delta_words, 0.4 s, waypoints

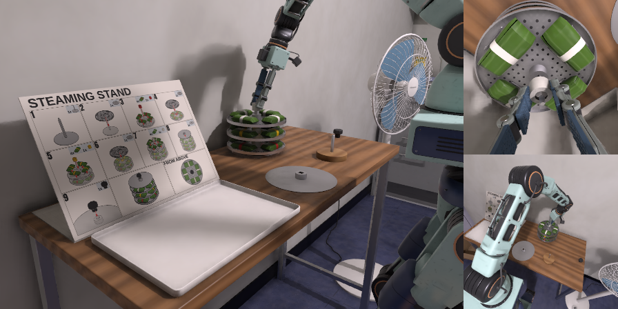R 91 205 1208, -32 94 -12, 35 -1 -94, 30. Base. Camera 379, 0 31 95, 100 -1 0

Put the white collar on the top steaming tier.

R down 14 tipaway 0 open 15 B500501500
